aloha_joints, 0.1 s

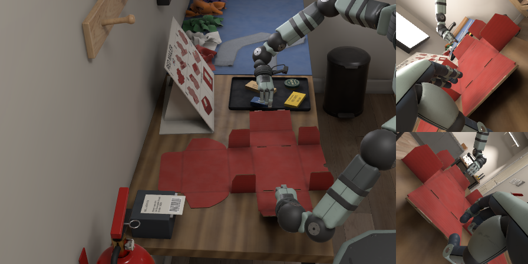R joints 94 53 46 74 2 -63 -122, 488 -248 62, -1 40 -92, -1 92 40, 11, tips 15 22 91, 14 57 92, 5 36 63, -8 34 56. L joints 96 42 9 62 -67 -55 -76, 475 272 61, 0 -40 -92, -1 92 -40, 81, tips 13 10 103, 17 -88 105, 3 -89 106, -10 -90 102. Torso joints 715. Base. Camera 634 1405 1105, 5 -82 -57, -100 -3 -5
[1.669, 0.740, 0.160, 1.084, -1.173, -0.953, -1.332, 1.00, 0.013, 0.010, 0.103, 0.017, -0.088, 0.105, 0.003, -0.089, 0.106, -0.010, -0.090, 0.102, 1.645, 0.929, 0.800, 1.291, 0.033, -1.093, -2.137, 0.14, 0.015, 0.022, 0.091, 0.014, 0.057, 0.092, 0.005, 0.036, 0.063, -0.008, 0.034, 0.056, 0.715, 0.000, 0.000, 0.000]

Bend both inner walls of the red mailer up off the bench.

[1.669, 0.740, 0.160, 1.084, -1.173, -0.952, -1.332, 1.00, 0.013, 0.010, 0.103, 0.017, -0.089, 0.105, 0.003, -0.089, 0.106, -0.010, -0.090, 0.102, 1.645, 0.929, 0.800, 1.291, 0.033, -1.093, -2.137, 0.53, 0.016, 0.001, 0.105, 0.015, 0.083, 0.105, 0.003, 0.055, 0.098, -0.009, 0.041, 0.088, 0.715, 0.000, 0.000, 0.000]
